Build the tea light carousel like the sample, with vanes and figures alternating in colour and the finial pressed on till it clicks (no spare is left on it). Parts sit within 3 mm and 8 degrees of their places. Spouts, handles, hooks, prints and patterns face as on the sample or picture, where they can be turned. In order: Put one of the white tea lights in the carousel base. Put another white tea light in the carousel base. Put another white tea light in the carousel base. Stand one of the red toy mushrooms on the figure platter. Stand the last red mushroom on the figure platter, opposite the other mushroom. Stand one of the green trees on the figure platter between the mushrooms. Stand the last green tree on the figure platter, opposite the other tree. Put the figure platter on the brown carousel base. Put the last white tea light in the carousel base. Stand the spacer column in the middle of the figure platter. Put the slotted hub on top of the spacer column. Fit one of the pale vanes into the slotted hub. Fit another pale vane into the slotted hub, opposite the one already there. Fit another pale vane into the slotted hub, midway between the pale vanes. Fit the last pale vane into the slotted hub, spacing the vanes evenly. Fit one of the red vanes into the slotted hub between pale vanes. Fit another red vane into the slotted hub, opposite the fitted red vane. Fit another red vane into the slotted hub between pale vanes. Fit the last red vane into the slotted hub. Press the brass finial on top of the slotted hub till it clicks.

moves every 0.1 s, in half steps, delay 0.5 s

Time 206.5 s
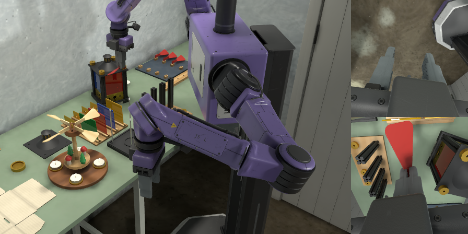C533 R447686621500600500408500539002e506573606 L488680448500600500528500596046e566650435

R467498372498406500500e454516509
R469496372496408499500
R468496374496408499500
R468496376496408501500
R468498376498408501500
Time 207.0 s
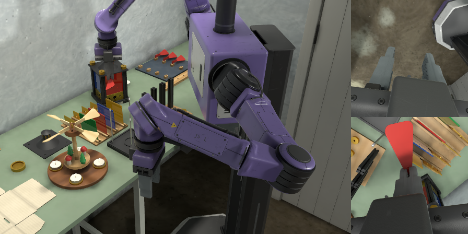C533 R440686596501600500403501475002e501575607 L488680448500600500528500596046e566650435

R470498375498408501500
R470498375498410500500e447546464
R470500377498410500500
R470502383498414500500
R476512401498426501500e448558468
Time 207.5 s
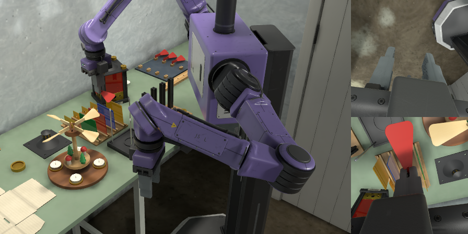C533 R435685573502600499434501425002e493578607 L488680448500600500528500596046e566650435

R481522421498442501500e452556479
R488530451500464502500e462544488
R494532476500480502500e475530492
R498524493
R500514498
